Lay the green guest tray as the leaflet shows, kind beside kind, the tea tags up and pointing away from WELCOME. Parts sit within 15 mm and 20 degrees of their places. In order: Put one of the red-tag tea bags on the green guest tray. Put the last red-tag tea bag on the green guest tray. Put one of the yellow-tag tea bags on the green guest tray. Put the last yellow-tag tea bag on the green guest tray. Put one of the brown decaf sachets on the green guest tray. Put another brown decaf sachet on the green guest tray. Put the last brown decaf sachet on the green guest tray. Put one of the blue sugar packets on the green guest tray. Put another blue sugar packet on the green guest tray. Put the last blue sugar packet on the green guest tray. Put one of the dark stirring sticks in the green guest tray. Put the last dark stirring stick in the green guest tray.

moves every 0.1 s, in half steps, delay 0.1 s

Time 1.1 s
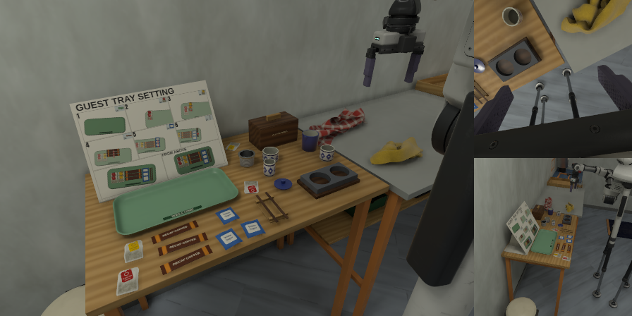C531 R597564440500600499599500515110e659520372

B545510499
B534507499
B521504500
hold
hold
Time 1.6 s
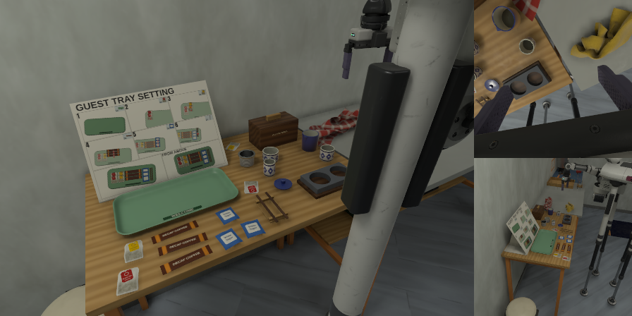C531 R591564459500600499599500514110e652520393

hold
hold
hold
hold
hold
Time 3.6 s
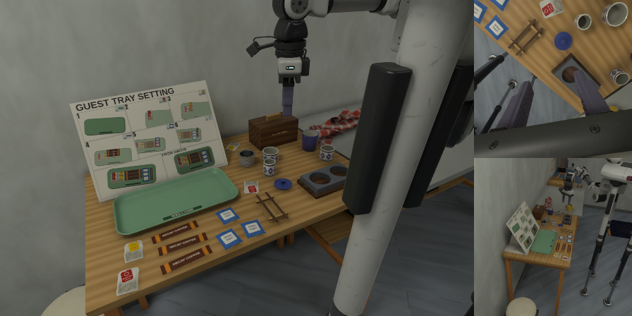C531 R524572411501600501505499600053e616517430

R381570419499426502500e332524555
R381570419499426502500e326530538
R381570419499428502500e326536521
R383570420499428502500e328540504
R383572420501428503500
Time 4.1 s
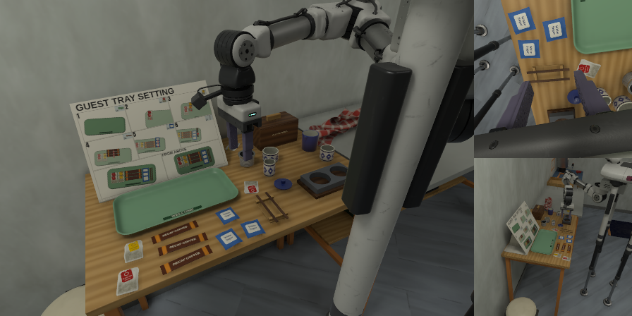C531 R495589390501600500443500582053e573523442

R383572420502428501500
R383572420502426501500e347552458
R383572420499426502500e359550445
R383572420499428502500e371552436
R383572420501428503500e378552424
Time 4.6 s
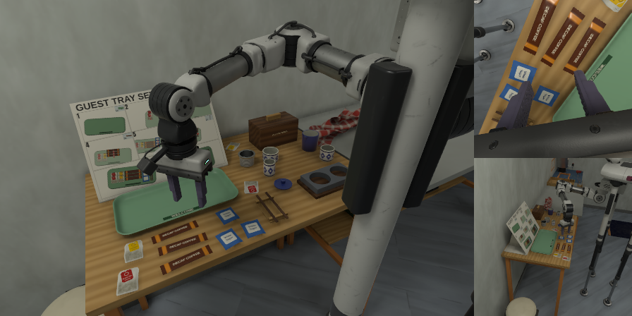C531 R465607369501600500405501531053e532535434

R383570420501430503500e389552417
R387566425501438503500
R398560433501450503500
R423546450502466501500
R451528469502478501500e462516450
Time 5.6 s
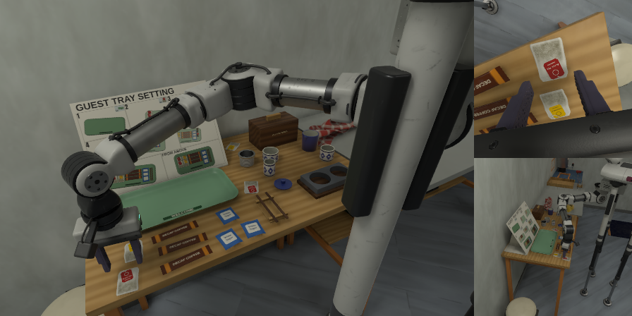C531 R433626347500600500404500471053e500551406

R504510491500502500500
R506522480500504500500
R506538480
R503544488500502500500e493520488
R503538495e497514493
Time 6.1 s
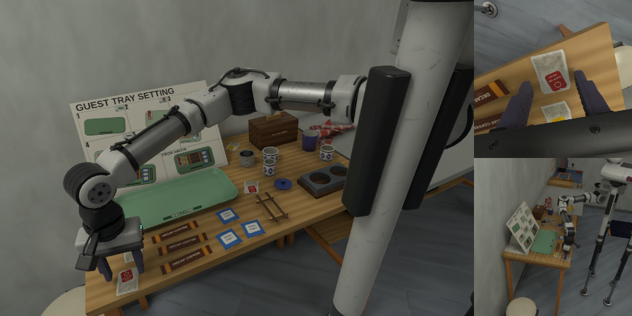C531 R434631344500600500404500473053e499554405

R501524498
R500512500
hold
hold
R500506500499500502480
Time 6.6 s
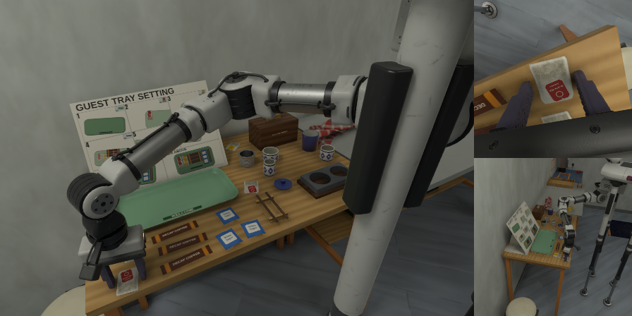C531 R435635343500600500404501474054e499556404

R499504502
hold
hold
hold
hold
hold
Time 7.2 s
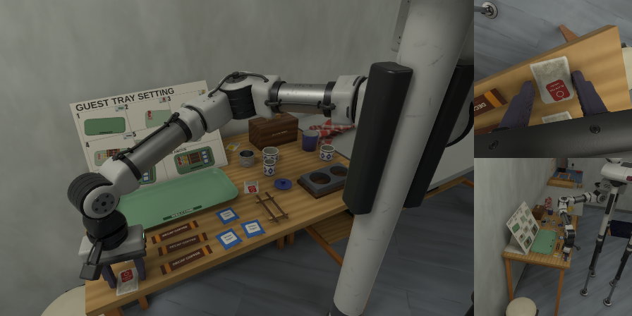C531 R435635343500600500404500474042e499556404

R500500500
R500488500
R500472500500500500500
R500460500
R498462499
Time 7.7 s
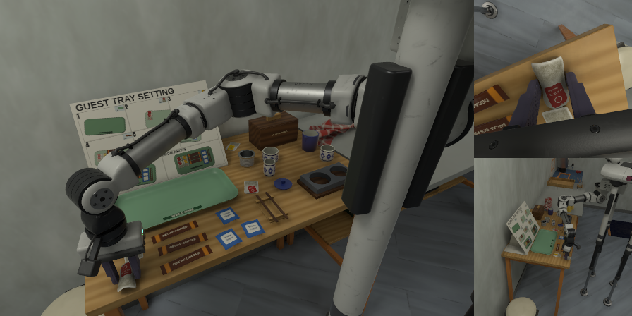C531 R435631343500600500404500474033e499555405

R500476500
hold
hold
hold
R494486515e506486509
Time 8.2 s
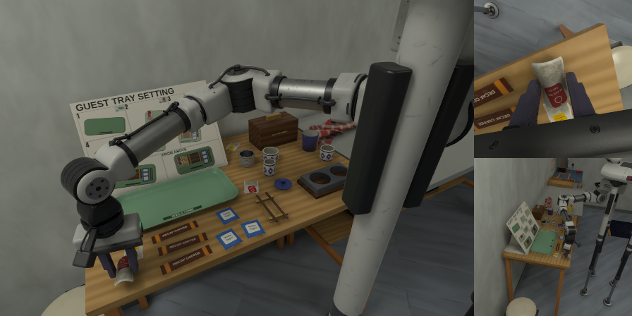C531 R435627343500600500404500474033e499552405

R488474538499498502500e509480516
R478474575501496503500e522482532
R469486602501492503500e526492540
R465498622499490502500e529502539
R462498629498488503500
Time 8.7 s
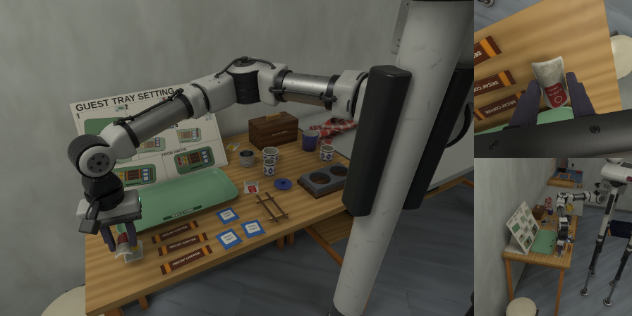C531 R430623360499600500405499470033e503549411

R462500634499486504500
R462500634499486504500e517506521
R464502628501490503500e509506511
R467500616501492503500e502504504
R476502588501494503500
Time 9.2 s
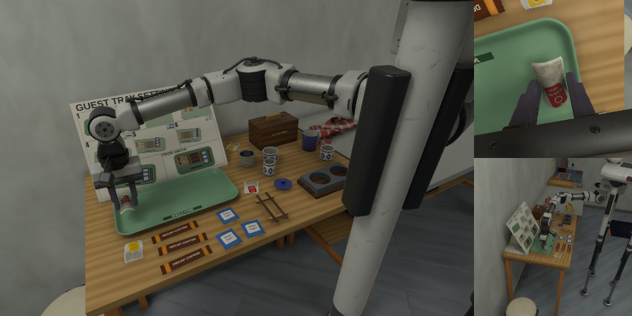C531 R420623393496600498409496460033e509551417

R483500556501496503500
R493500524
R497500508
hold
hold
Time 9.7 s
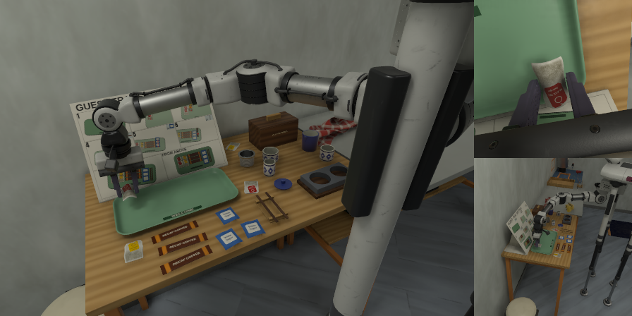C531 R417623403495600498410494457033e509553417

hold
hold
hold
R499500497
hold
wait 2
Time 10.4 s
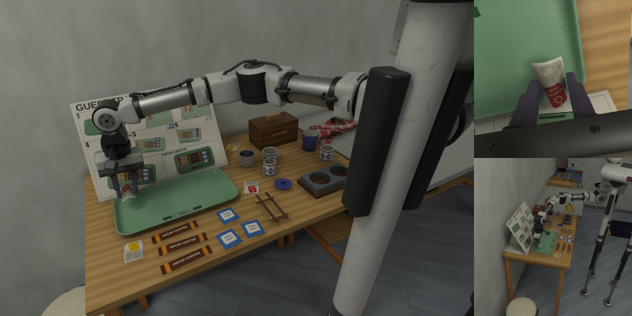C531 R416623403495600498410494457033e509553417

R499510497
R499524494
R499538494
R499546497
R499538497
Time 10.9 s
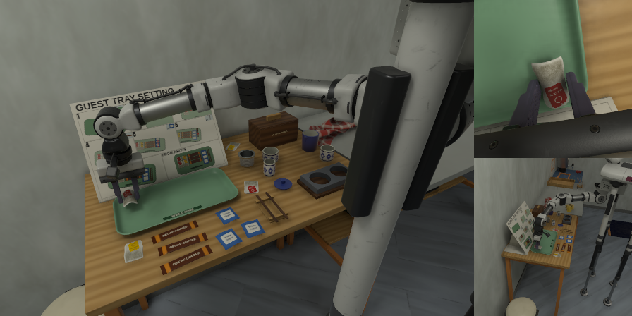C531 R416628402495600498410495458033e508555417

R498524499e495506494
R500510500
hold
hold
hold
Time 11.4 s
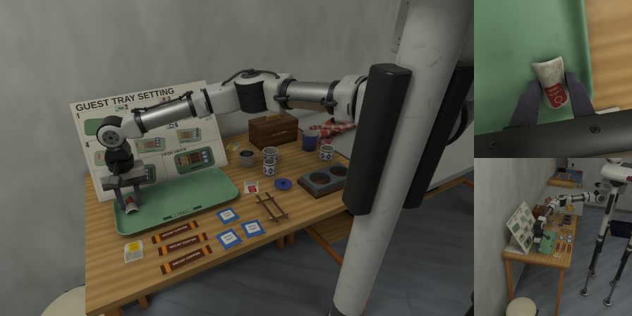C531 R416633402495600498410495457033e508558416

R499500502500500500514
hold
R500500500
hold
hold
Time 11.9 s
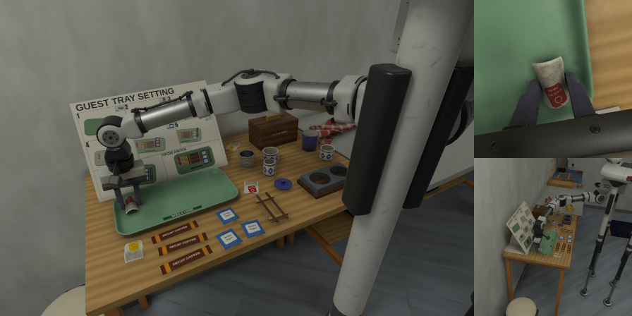C531 R416633402495600498410495457036e508558416

hold
R503496499
R515482503500502500500
R536468508500504500500
R570462514501508498500
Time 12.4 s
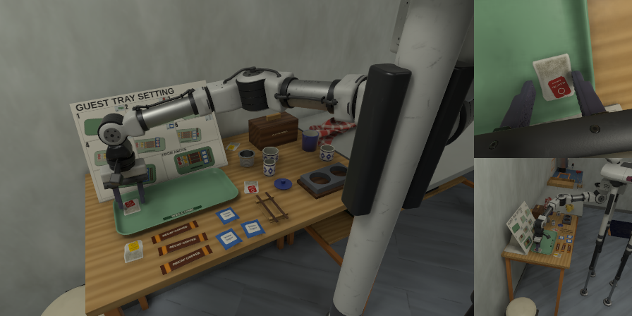C531 R418631402495600498409494458047e509557417

R600466520499510497506e583470574
R621478525499516497500e604470578
R632492527499520497500e613476572
R634500527499524497500e612482562
R636502525501528496500e613484551
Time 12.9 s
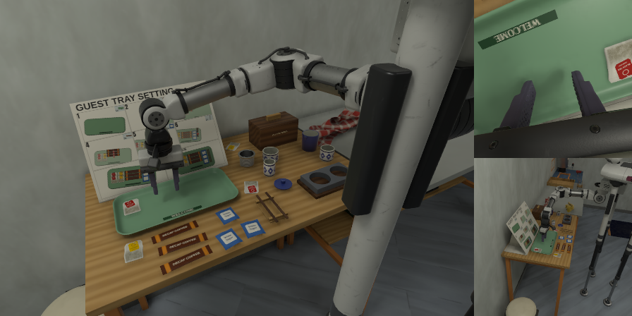C531 R446625408496600499405496470047e531550435

R637502526499530494500
R636500528499530494500e620480534
R636502528498526496500e626478525
R634502527499522497500e625480515
R628502525499518497500e624482507
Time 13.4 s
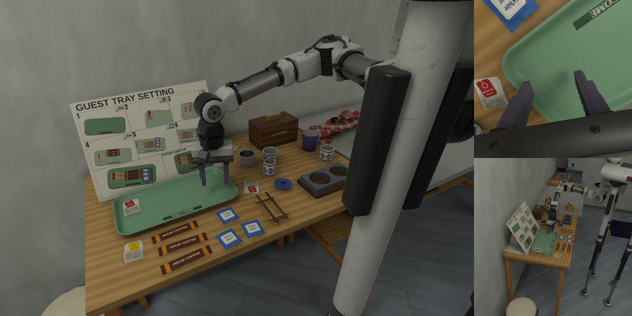C531 R481625415498600500400498494053e561545445

R618508522501514496500
R590518518499510497500
R557528512499506497500
R525522505
R508508503
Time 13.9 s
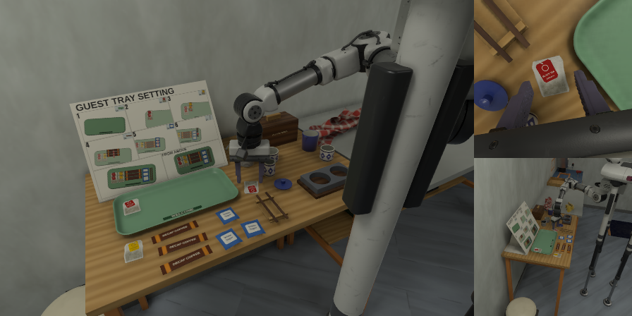C531 R504629420500600500400500504053e587544445

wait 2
R500500500
R500502500
R501516506
R502530508500498500500
R500532507
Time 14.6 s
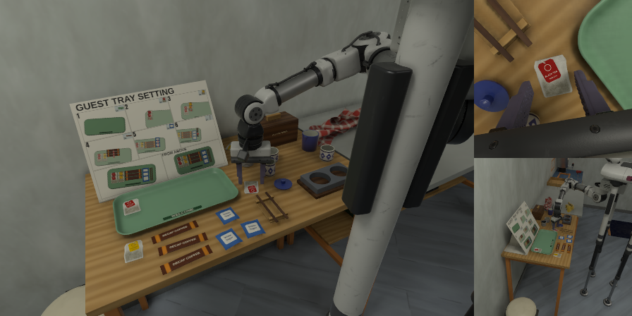C531 R504630420500600500400500504053e587545445

R499526502500498500500
hold
hold
R500504500499500502480
R501504503e498494499
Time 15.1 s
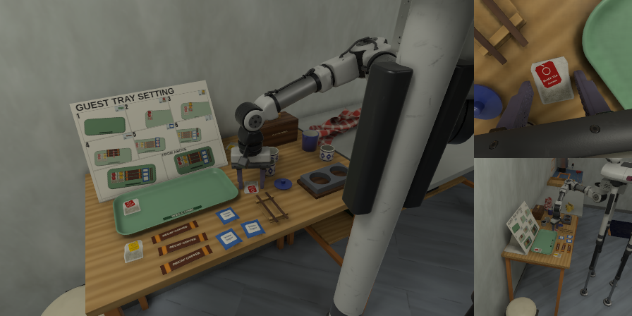C531 R504635421500600500400500503053e587548445

Re498494499
R500504500
hold
hold
hold
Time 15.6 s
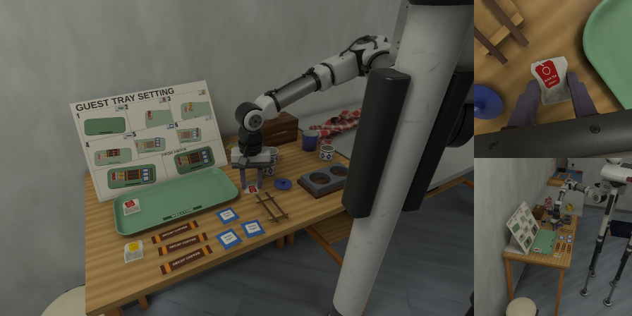C531 R504635421501600500400501503034e586547445

R500500500
R500488500
R500472500
R500462500
R500464500
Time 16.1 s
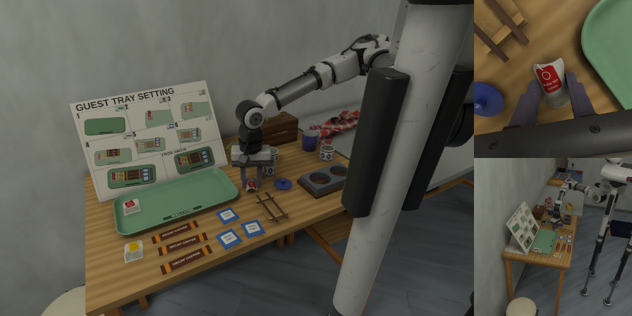C531 R504633421500600500400500503033e587546445

R497476501
hold
hold
hold
R486500495500516500500
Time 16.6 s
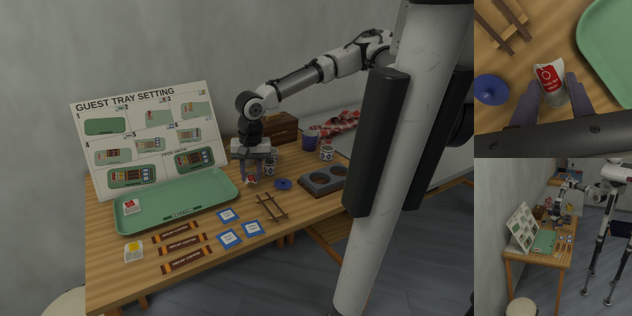C531 R504627421500600500400500503033e588543445

R466500489498534499500
R433500478498564499500e425518507
R405502469497590498500e397522505
R385502463496606499500e382520499
R375500460496612499500e376522490
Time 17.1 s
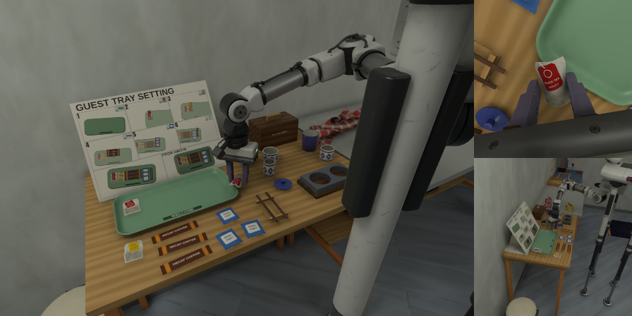C531 R492628417500600499410501543033e575546446

R373498459497614501500e376520483
R373502459497616501500e383524473
R373500459498616503500
R371500458498614503500e393516458
R373500459498614503500e390508449
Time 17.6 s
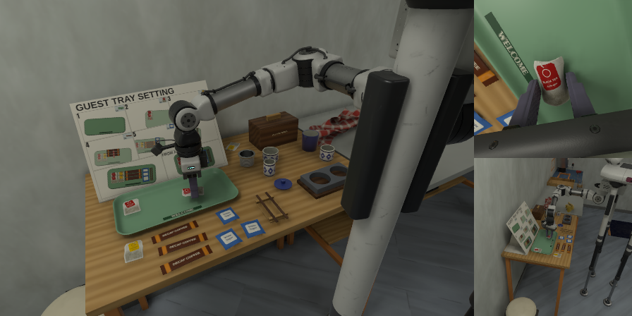C531 R459628406498600497489503599033e544552441

R372500461499614504500e395508441
R378502463499612504500e400514434
R387498467501604506500e409506431
R416502474501582506500e429506441
R445500484502554504500
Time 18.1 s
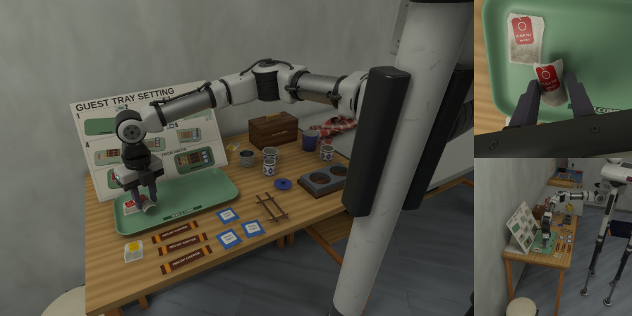C531 R428628396495600500576504564033e516555424

R475512495501528503500
R491524499
R499526502
R500520500
R500510500
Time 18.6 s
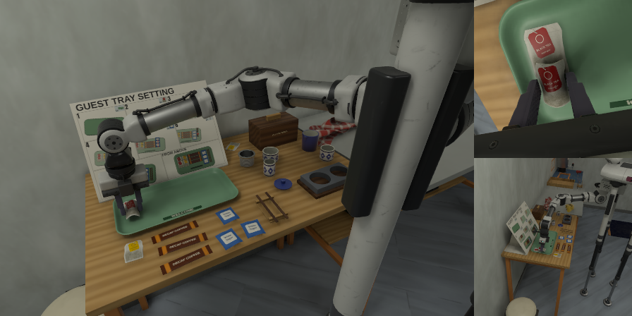C531 R420631394493600502590505543033e510557419

hold
hold
R502500501500500500514
hold
hold
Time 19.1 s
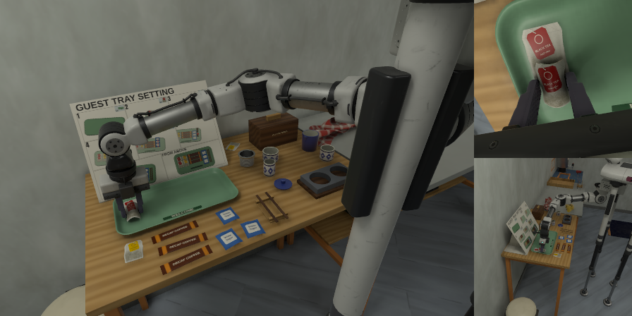C531 R421633394493600502590505543033e510558418

hold
hold
hold
R500498500
R499486497
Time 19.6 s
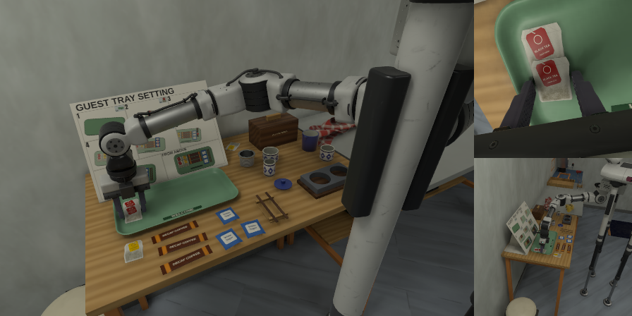C531 R421633394493600502590505543047e510558419

R501472491
R510472468499502497500e500480500
R520482439498504496512e493482495
R529492404497504493500e489494488
R536498384497506493500e480498479
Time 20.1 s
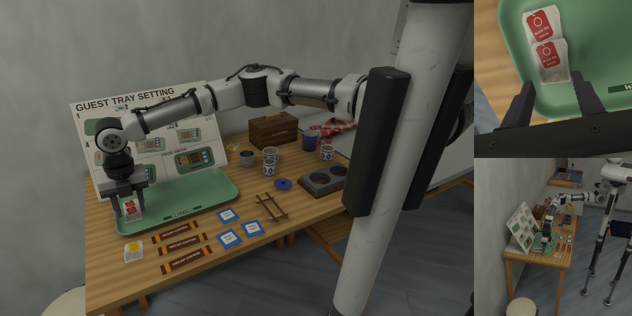C531 R423628387494600502591504542047e510555418

R535504388497506493500e478504475
R529512411497504493500e480508476
R517528446e489512485
R510540475
R502534494
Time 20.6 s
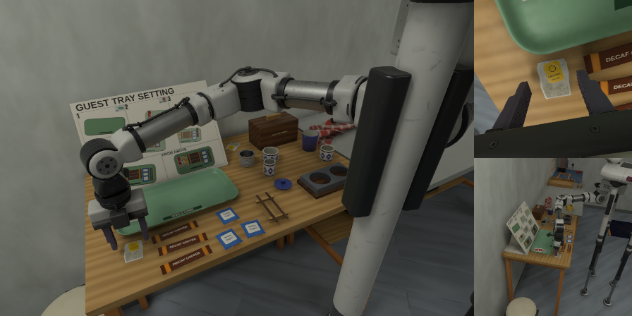C531 R430630363500600500592500538059e505556413

R501522498
R500512500
hold
hold
hold
hold
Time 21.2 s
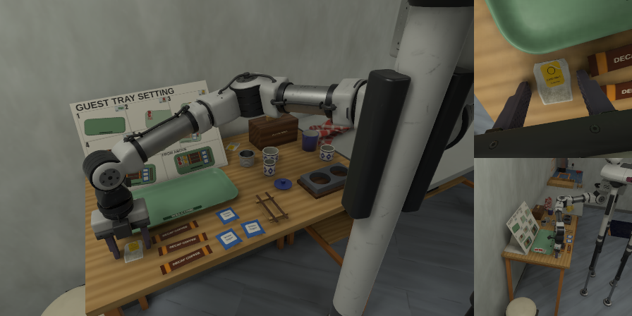C531 R431635363500600500592500538059e505559412

hold
R501504498500500500474
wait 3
R500504500
hold
hold
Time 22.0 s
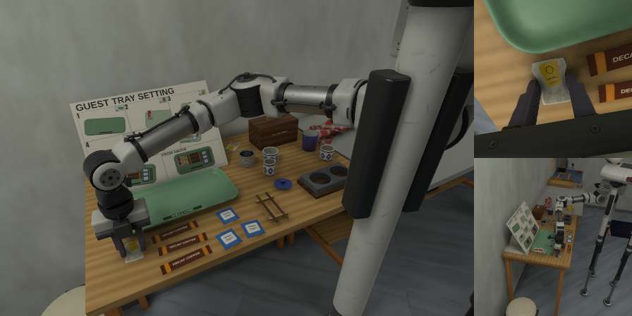C531 R431635363500600500592500538034e505559412

R497500501
R497488501
R499472502
R500462500
R500462500
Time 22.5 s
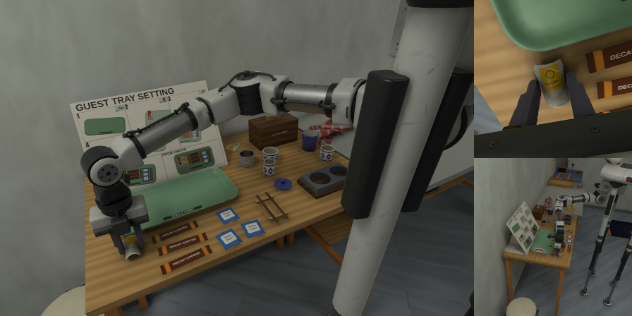C531 R431631363500600500592500538033e505558413

R500478500
R500490500
hold
hold
hold
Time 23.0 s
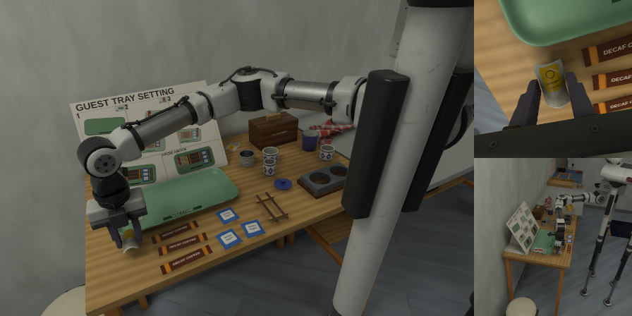C531 R431627363500600500592500538033e505555413

R498492521e507492507
R497484544499500502500e515486520
R492486582498498503500e530486535
R491496613498496503500e539502542
R487494636499496504500e546502543
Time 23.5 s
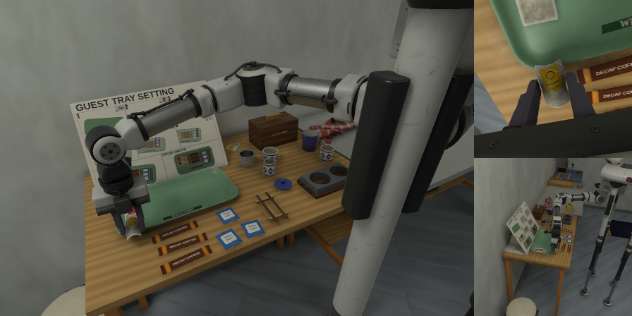C531 R430625374499600499592501539033e508554417

R490502639499496504500e540504537
R491508627498496503500e530506528
R491510605498496503500
R495526564
R497540532
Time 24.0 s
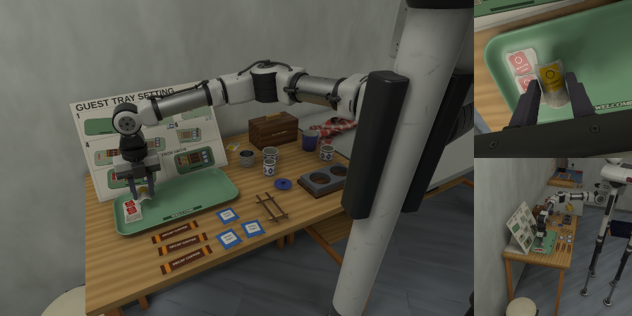C531 R427626405496600497590505542033e517555425

R499540509
R499526502
R500510500
R500504500
hold
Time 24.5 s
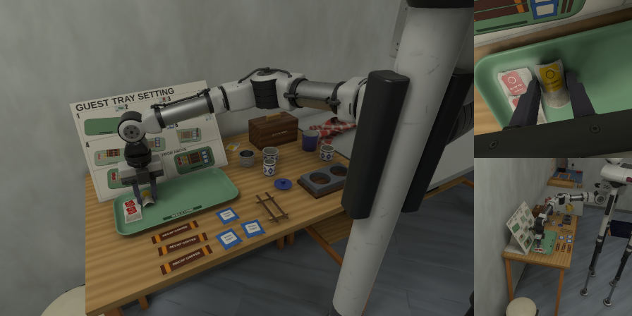C531 R427633408495600497590505542033e518560425

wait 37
R500500500500500500515
hold
hold
hold
hold
hold
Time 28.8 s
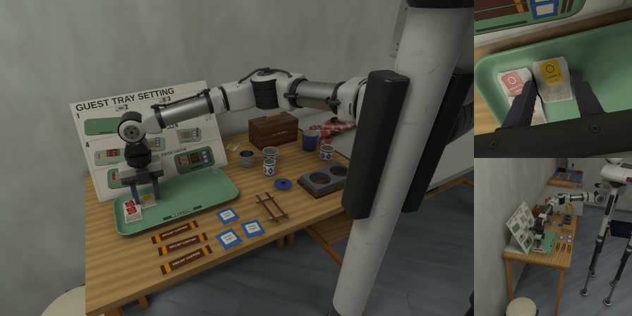C531 R427633408495600497590505542048e518560425

R503496499500498500500
R516482501500492500500
R534462507500482500500e532472527
R568432515500466500500e562456547
R596408522501450498512e586442559
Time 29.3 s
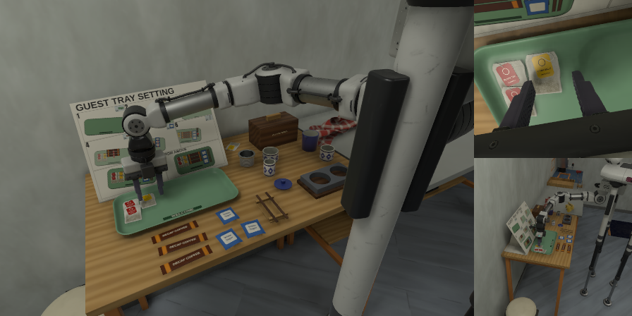C531 R431628408495600497586505550048e521557428

R617398531501434498500
R624404541501424498500
R624430553502418497500e620458544
R619458564502418497500e616472533
R611480576502418497500e610488524
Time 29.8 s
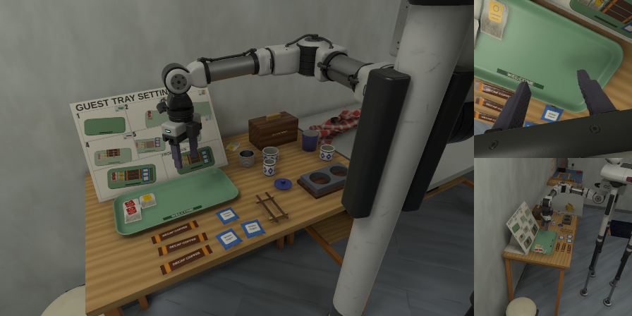C531 R461606419498600497541503591060e548545442

R602494589501418498500e607502517
R590500603501418498500e593504510
R576500612503418499500
R559500620503418499500
R545502625503418499500e539506500
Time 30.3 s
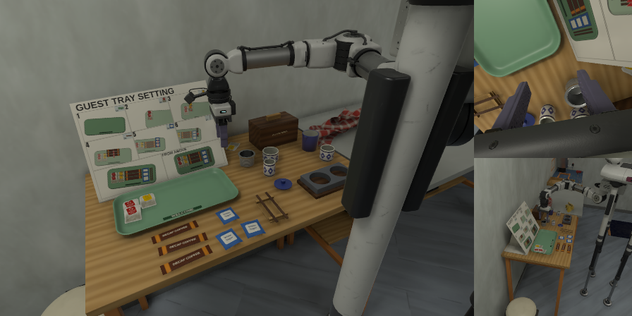C531 R484605444500600498469502595060e574544446

R532502631503418499500e514504500
R522502631504420501500e494506501
R510502628504426501500e478504500
R502502618503434499500
R497498593503452499500
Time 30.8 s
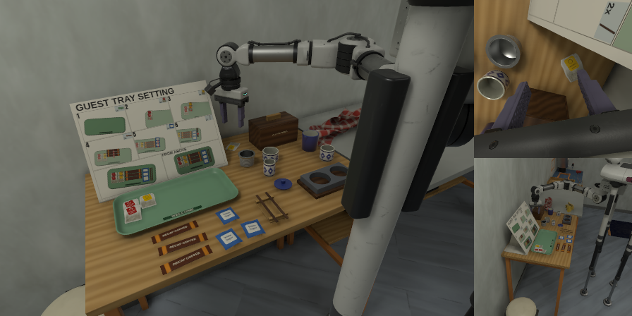C531 R490605477500600499416501554060e576546446

R495500560502470501500
R494514530502484501500
R496534509
R497564501e498526499
R500586500e501538498
